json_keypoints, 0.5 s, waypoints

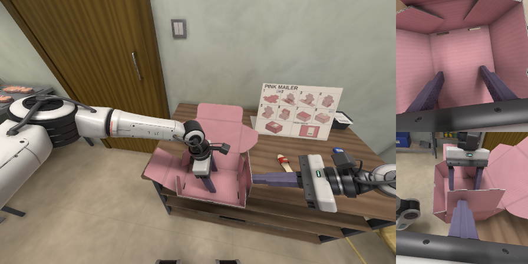R 356 -183 815, 32 75 -58, 92 -39 0, 0. L 417 -63 697, -5 -31 -95, -99 17 0, 82. Base. Head 0 43. Camera 151 1 1206, 73 0 -68, 0 -100 0
{"right": {"points": [317.0, -273.1, 884.0, 346.6, -179.1, 814.8, 365.0, -187.0, 814.8]}, "left": {"points": [423.0, -26.2, 811.0, 366.8, -54.6, 696.9, 467.1, -71.5, 697.0]}, "base": [0.0, 0.0, 0.000], "head": [0.001, 0.750]}

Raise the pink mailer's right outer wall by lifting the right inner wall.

{"right": {"points": [319.8, -258.8, 886.9, 350.1, -164.9, 817.8, 368.4, -173.0, 817.8]}, "left": {"points": [421.7, -25.1, 795.3, 365.6, -53.3, 681.0, 466.1, -70.3, 681.3]}}
